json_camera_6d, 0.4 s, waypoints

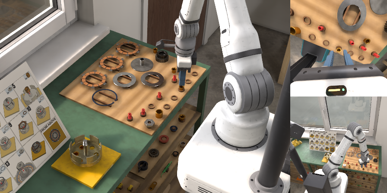R 135 -65 1783, -2 76 65, 2 -65 76, 31. Base. Camera 1192, 2 -75 -66
{"arm": {"position": [0.135, -0.065, 1.783], "rotation": [-1.000, -0.031, 0.000, 0.021, -0.654, 0.756], "gripper": 0.031}, "base": [0.000, 0.000, 0.000]}

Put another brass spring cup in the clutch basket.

{"arm": {"position": [0.134, -0.043, 1.803], "rotation": [-0.999, -0.034, -0.004, 0.020, -0.654, 0.757], "gripper": 0.031}, "base": [0.000, 0.000, 0.000]}
